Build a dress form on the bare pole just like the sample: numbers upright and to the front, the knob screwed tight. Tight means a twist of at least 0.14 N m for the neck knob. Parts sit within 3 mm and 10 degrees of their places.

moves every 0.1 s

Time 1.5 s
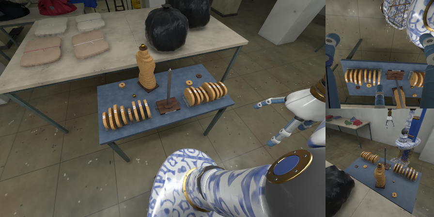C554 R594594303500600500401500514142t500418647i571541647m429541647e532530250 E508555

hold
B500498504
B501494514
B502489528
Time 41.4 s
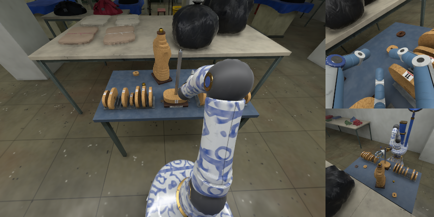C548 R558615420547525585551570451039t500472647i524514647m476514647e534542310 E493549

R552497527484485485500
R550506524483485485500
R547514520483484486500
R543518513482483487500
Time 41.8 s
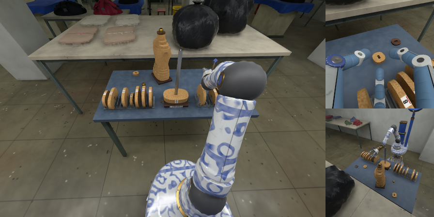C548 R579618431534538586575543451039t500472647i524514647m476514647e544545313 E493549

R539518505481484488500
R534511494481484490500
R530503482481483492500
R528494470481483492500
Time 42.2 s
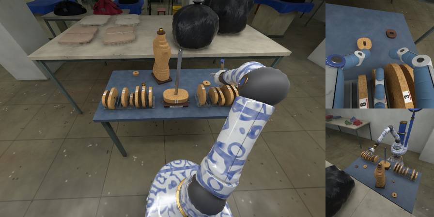C548 R593623429521558579591517463039t500472647i524514647m476514647e559548310 E493549

R526489462481482493500
R525488455482481494500
R527490451484480496500
R523497456487481499500
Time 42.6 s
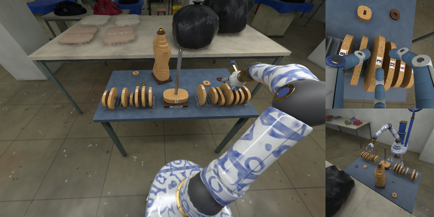C548 R604619409508575565599500488039t500472647i524514647m476514647e572546296 E493549

R519504466491484500500
R512508482495490501500
R505508494498495501500
R501505500
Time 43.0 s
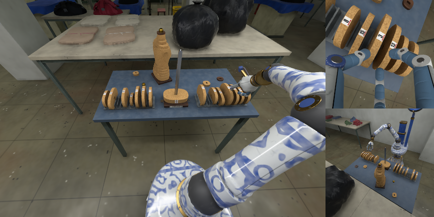C548 R609622400498581559600499504039t500472647i524514647m476514647e578549291 E493549

R500502500
hold
hold
R499504503
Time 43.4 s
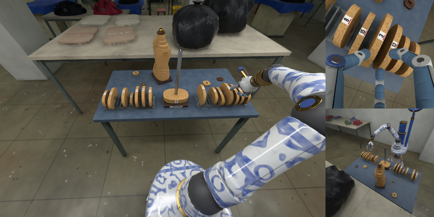C548 R609623400498581559600499504039t500472647i524514647m476514647e579549291 E493549

R498509506499501501500
R498513507
R499515505500500500500
R500516504
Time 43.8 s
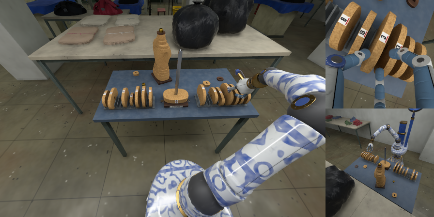C548 R609629402497581558600500504039t500472647i524514647m476514647e580551294 E493549

R500516504
R500514503
R500511502
R499506501
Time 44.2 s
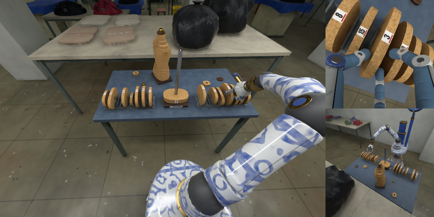C548 R609634403498581558600500504039t500472647i524514647m476514647e582554296 E493549

hold
hold
Rt500503500i497498500m503499500
Rt500506500i495497500m505497500
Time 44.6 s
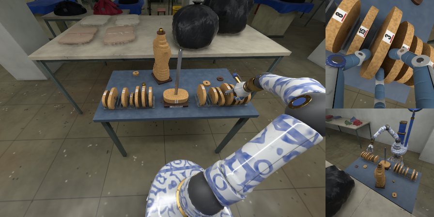C548 R608635403498581558600500504036t500474647i523513647m477513647e582554296 E493549

Ri495497500
Rt500506500i495497500m505497500
Rt500506500i495497500m505497500
Rt500501500i494497500m505497500
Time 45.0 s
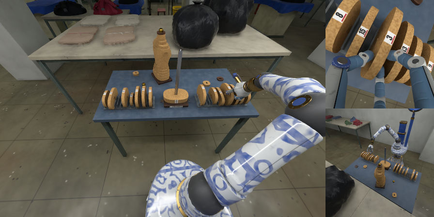C548 R608635403498581558600500504025t500479648i518511648m483510647e582554296 E493549

Ri494496499m500500499
Ri493495499m499500499
Rt500501499i494496499
Rt500506498i495496498m504497499
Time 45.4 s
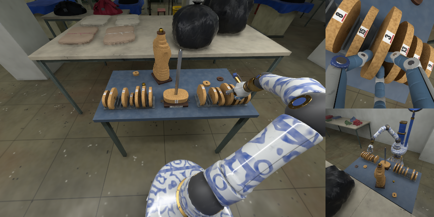C548 R608635403498581558600500504022t500477647i512508648m483510646e582554296 E493549

Rt500514494i488491492m514492494
Rt500521490i481487485m521488487
Rt500522489i480484484m520487487
R500498500t500522489i486484488m511488491
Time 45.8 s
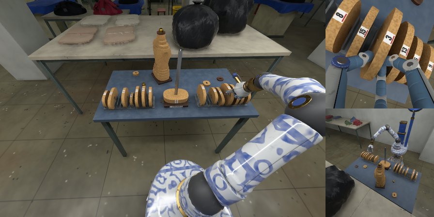C548 R608635403497581558600500504011t500480647i505508644m493508643e582554296 E493549

R501492500t500521489i488484489m509488492
R501484500t500521490m509487493
R499474503501502500500i489483489m508487493
R497465507503504500500
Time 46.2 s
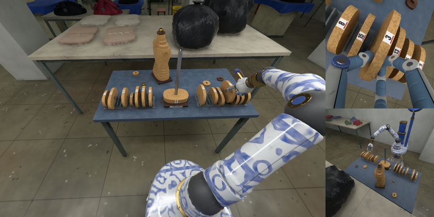C548 R608626404498581559600500502011t500479647i505507644m493507643e580552295 E493549

R493464518508508500500t500521489i490482489m508486492
R489469530512512500500
R484479540516516502500i491482490m507487493
R480488545520518504500
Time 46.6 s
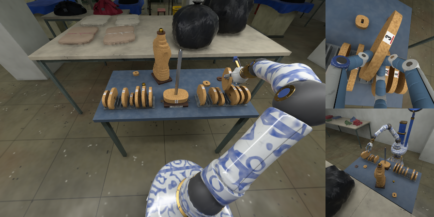C548 R603614419510568573598504483011t500479647i505507644m493507643e572548299 E493549

R476496543522517507500t500523488i492482490m506487493
R473500539523516509500
R469498531523516510500i493482491m505487494
R464491520522516511500
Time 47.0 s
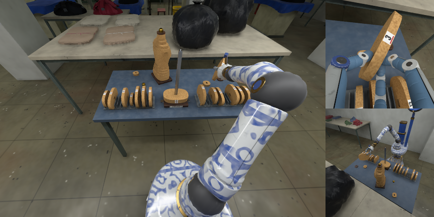C548 R591612434521544587589527464011t500478647i505507644m493506643e563548308 E493549

R460479507521516511500i494481491
R458468496520516512500i495481491m504487495
R458460487519515513500
R459457481518514514500m503486495
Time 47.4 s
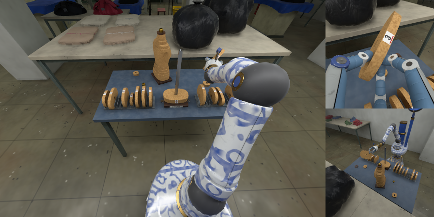C548 R574597432536523590572554457011t500478647i505506644m493506643e548542306 E493549

R459456477518513514500
R459457474518513514500
R459458472518512515500t500524487i496482492m502486495
R459459471518511515500
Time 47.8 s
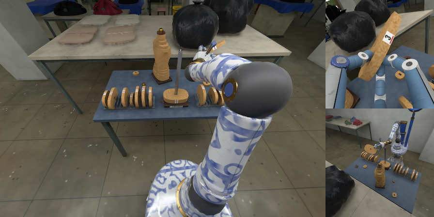C548 R557578420548508587550579465011t500478647i505506644m492506643e537535295 E493549

R459460471519510515500
R456463471519508516500
R451468474518507516500
R446474478517506516500
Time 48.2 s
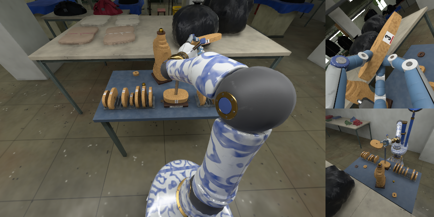C548 R537562408558498582526595484011t500478647i505506644m492506643e530533286 E493549

R442485484515505516500
R441495487513504515500t500525487m501485496
R449506491510503512500
R462513494507502508500
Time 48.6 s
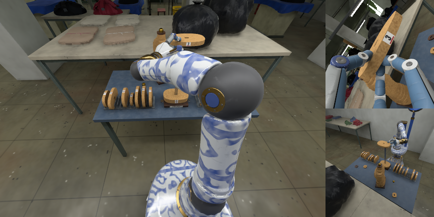C548 R514561402562496578506600501011t500478647i505506644m492506643e526535294 E493549

R479515498504501505500
R492512500
R498507500
hold
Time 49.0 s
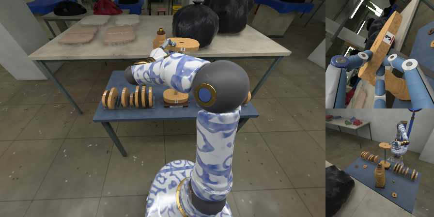C548 R510565402563496578503600503011t500478647i505506644m492506643e524537298 E493549

R500500500
hold
Rt500526486i497482493
R501501500500500499500
R501504499499499498500
R501507499499499497500
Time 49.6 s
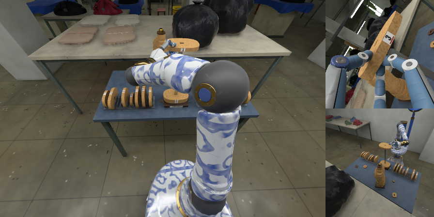C548 R510566402562496578504600502011t500478647i505506644m492506643e524537298 E493549

R501509499499499497500
R501512500
R501515500t500520490i495490495m504493497
R500522501t500507497i499496499m500496499
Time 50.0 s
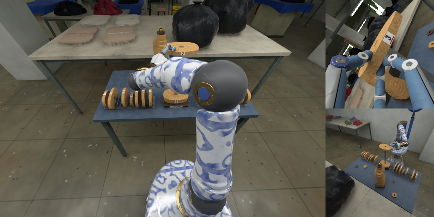C548 R511571401561495579507600501011t500478647i505506644m492506643e523538300 E493549

R500529501t500499500i501500500m499500500
R500539501t500498500
R501548500t500499500i502501500m498501500
R500552500t500499500i503501500m498501500
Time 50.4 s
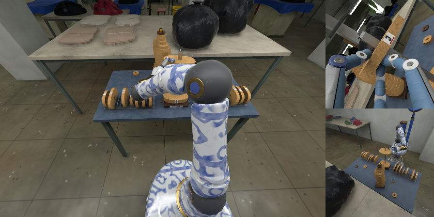C548 R511588401561494579507600502015t500475647i506508644m491507644e521542309 E493549

R500552500t500496500i508503501m492504501
R500552501t500493499i517507501m488506502
R500553501t500496499i514505502m489505502
R500552500t500500499i510503502
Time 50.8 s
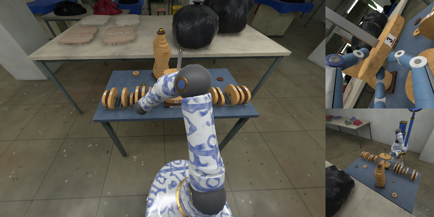C548 R511611401561494579507600502035t500470647i519513645m480512645e517553323 E493549

R501552500t500503500m496501501
R501550500499500501500
R500545500i501500500
R500531500i501500500
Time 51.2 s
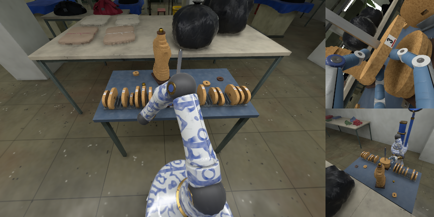C548 R511633401561495579507600502038t500472647i523514647m477513646e512567334 E493549

R500518500
R501508500
hold
Rm500504501
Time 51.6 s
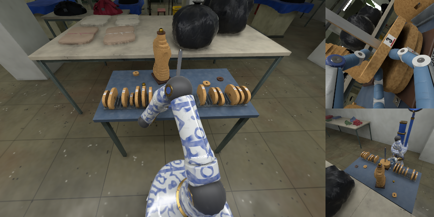C548 R511638401561495579506600501038t500473647i524514647m476511646e511570337 E493549

hold
Rm499504501
hold
R500500499m500504500
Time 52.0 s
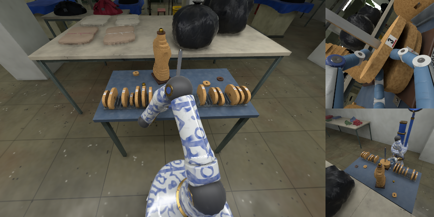C548 R511638401561495579506600501039t500473647i524515647m476512647e511570337 E493549

R499500495i500499500
R497500490m500504500
R494499483m500504500
R491498478500499499500
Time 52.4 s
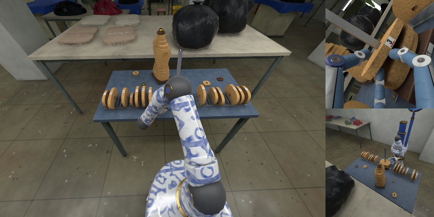C548 R509637397561495579506600501040t500473647i524514647m476515647e510569336 E493549

R489493481498495498500m500501500e490486487
R489487490495490497500m500498500e496476481
R488481503492484496500m500497500
R487478516490479494500e524468478
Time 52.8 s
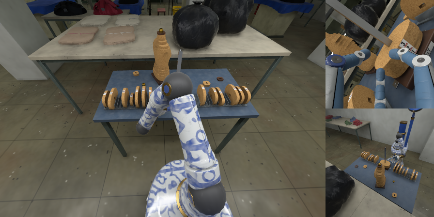C548 R504633393548499588511599495040t500473647i524514647m476515647e510561328 E493549

R486477522491476492500e529469477
R485478525491475491500
R484480527490475490500
R483483527490475489500
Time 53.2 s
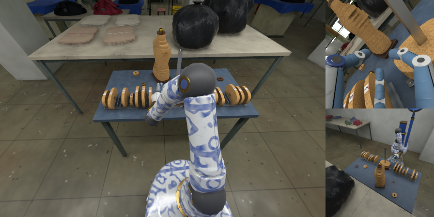C548 R496624404515509598527596488039t500473647i524514647m476514647e521548318 E493549

R481486526491475489500
R479489526490475489500
R478492525490476488500
R477495524490477487500
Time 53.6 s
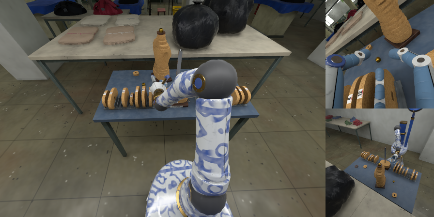C548 R486620416483523596547587487039t500473647i524514647m476514647e527544312 E493549

R476499522489477486500
R475501519489478485500
R476501515489480484500
R476500510489481483500
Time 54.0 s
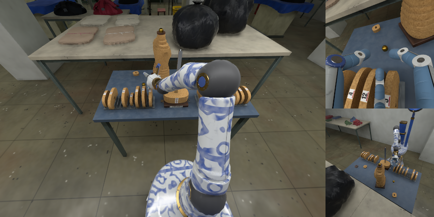C548 R474621423462544581568573493039t500473647i524514647m476514647e530545315 E493549

R477497499489484480500
R479495487490487478500
R480493473491489477500
R483495465493492475500
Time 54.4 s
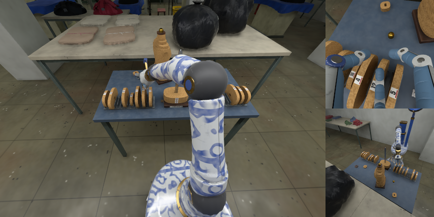C548 R465621418464567565589546501039t500473647i524514647m476514647e520544311 E493549

R483498457495495474500e466491470
R484502455496497474500
R487508461497499476500
R489512469499501481500
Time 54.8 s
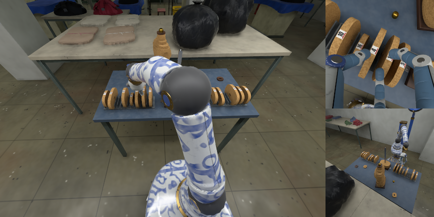C548 R459622399488580559599511505039t500473647i524514647m476514647e507541299 E493549

R493513482500501488500
R496511494
R498507499500500498500
R499502499500500499500
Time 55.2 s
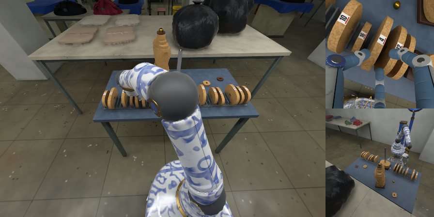C548 R457627395497581559600500505039t500473647i524514647m476514647e502542297 E493549

hold
hold
R500506501
R501512502
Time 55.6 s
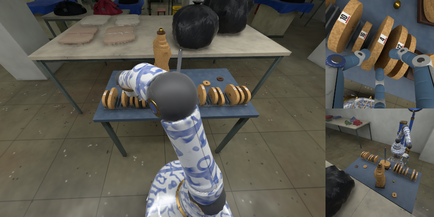C548 R457628395498581559600500505039t500473647i524514647m476514647e502542298 E493549

R501517504
R500518504500501501500
R500516504
R500512503500500500500
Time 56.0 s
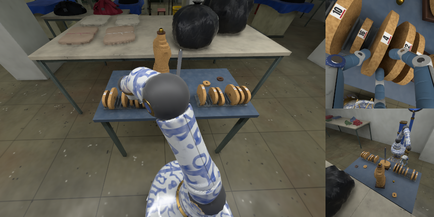C548 R457635396498581559600500503039t500473647i524514647m476514647e499544300 E493549

R500507502
hold
hold
Rt500503500i497499500m503499500
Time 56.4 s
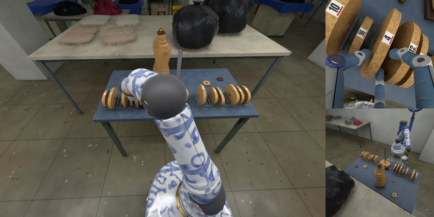C548 R457637397498581559600500504039t500473647i524514647m476514647e498545301 E493549

Rt500505500i496498500m505497500
Rt500505500i496497500
Rt500505500i496497500m505497500
Rt500505500i495497500m505497500
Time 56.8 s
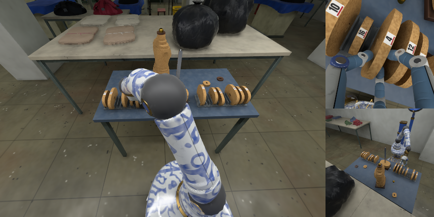C548 R457637397498581559600500504028t500478647i519511647m481511647e498545301 E493549

Rt500501500m505497500
Ri495497500m501500500
Ri495496499m499500499
Ri495496499
Rt500505498i496497498m505497498
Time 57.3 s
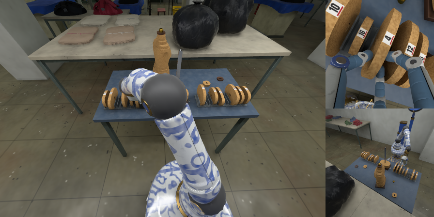C548 R457637397498581559600500504024t500477647i514509647m483510646e498545301 E493549

Rt500513495i488492493m514491494
Rt500520491i481488487m522487488
Rt500522489i480486485m520487487
R500498500i487486489m512487490
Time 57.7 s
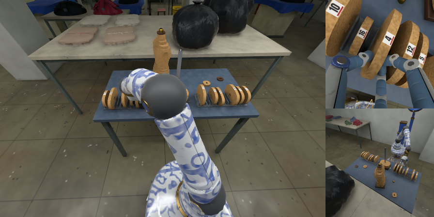C548 R457637397497581559600500504011t500479647i506508643m494508643e498545301 E493549

R500492500i489486491m510487492
R501485500t500520490i490485491m509486492
R502474502500500501500
R502466506500500504500i491484491
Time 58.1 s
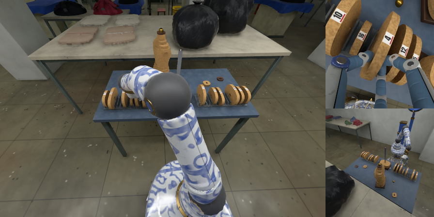C548 R457630397497581559600501504011t500479647i506507643m494507643e501543300 E493549

R505466517501500510500t500521489m508485492
R508472529502499516500
R510480539504500521500i492484492m507485492
R511488545505501525500
